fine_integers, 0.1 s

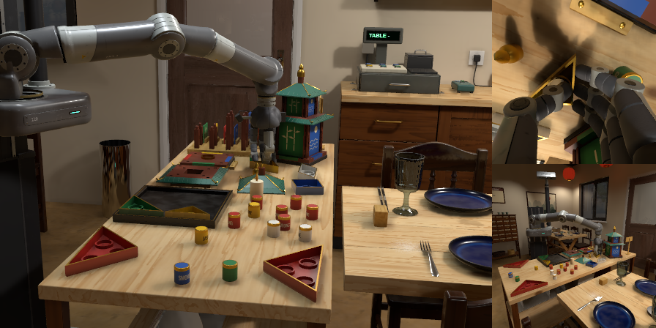R 389 677 33, 0 0 -100, -71 70 0, 0, tips 0 -15 176, 30 9 178, 0 9 178, -30 8 178. Base. Camera 1417 -949 515, -54 80 -25, 83 56 2
38947,67721,3272,-12156,28958,-8,37,0,-1469,17568,3034,948,17810,0,898,17844,-3034,811,17847,0,0,0

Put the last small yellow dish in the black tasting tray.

38959,67651,3340,-12153,28960,-11,0,0,1031,16268,3034,-152,17310,0,-302,17244,-3034,-389,17247,-16,0,4
